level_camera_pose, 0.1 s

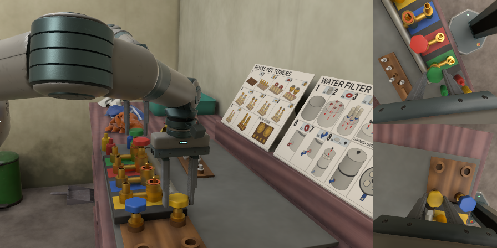R -5 380 744, 0 100 0, -96 0 -29, 50. L -159 321 1121, 0 100 0, -100 0 2, 50. Base. Camera 1277, 1 25 97, 100 -4 0
R499595436500600500404500471050 L460580530500600500400500502050 B500500500

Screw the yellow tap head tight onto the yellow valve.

R499595436500600500404500470040 L460580530500600500400500503040
